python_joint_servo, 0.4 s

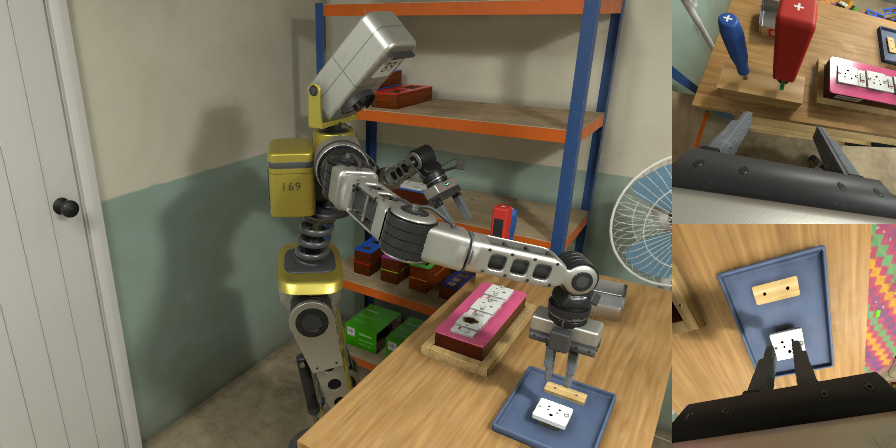R joints 82 78 -95 73 -88 77 -55, 410 -551 91, 0 0 -100, 77 -63 0, 23. L joints 35 37 -43 134 -136 87 24, 397 71 163, 46 -42 -79, -68 -74 0, 86. Torso joints 476. Base. Camera -46 -1368 715, 6 93 -36, 100 -7 -1
right.servo_j([1.425, 1.356, -1.661, 1.281, -1.536, 1.338, -0.961])
right.gripper.move(0.023)
left.servo_j([0.614, 0.641, -0.748, 2.338, -2.369, 1.514, 0.421])
left.gripper.move(0.086)
torso.move(0.476)
base.move(0.000, 0.000, 0.000)

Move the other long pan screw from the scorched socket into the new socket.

right.servo_j([1.452, 1.444, -1.617, 1.698, -1.607, 1.412, -0.625])
